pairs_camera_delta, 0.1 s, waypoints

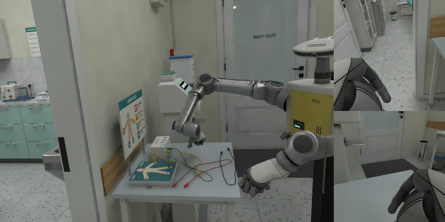R 157 205 1561, -23 73 65, 76 -29 59, 11, tips 17 32 122, 18 70 124, 7 47 80, -11 44 71. L 283 259 849, 1 78 62, 99 -11 13, 10, tips 17 -32 123, 18 -70 124, 7 -47 80, -11 -43 71. Base. Camera 652, -8 -97 -23

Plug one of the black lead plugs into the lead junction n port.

R: position x=+91 y=+2 z=-13 rotation rx=+1.4 ry=+23.4 rz=+8.3 grip=+1 thumb thumb_x=+0 thumb_y=+0 thumb_z=+0 index index_x=+0 index_y=+0 index_z=+0 middle middle_x=+0 middle_y=+0 middle_z=+0 ring ring_x=+0 ring_y=+0 ring_z=+0 | L: position x=+0 y=+0 z=+0 grip=+1 thumb thumb_x=+0 thumb_y=+0 thumb_z=+0 index index_x=+0 index_y=+1 index_z=+0 middle middle_x=+0 middle_y=+0 middle_z=+0 ring ring_x=+0 ring_y=-1 ring_z=-1 | base forward=+0 left=+1 turn_left=+0.1
